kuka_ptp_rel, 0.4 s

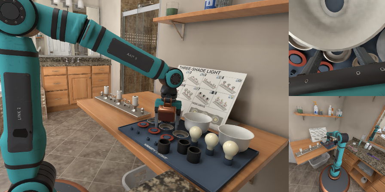R joints -4 -3 117 0 65 120, 596 38 823, 0 0 -100, 90 -43 0, 77. Base. Camera 299 -630 1156, 26 93 -26, 96 -26 5

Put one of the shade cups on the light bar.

PTP_REL {A1 0.00, A2 0.08, A3 -0.02, A4 -0.02, A5 0.05, A6 0.00}
GRIP(55.8)
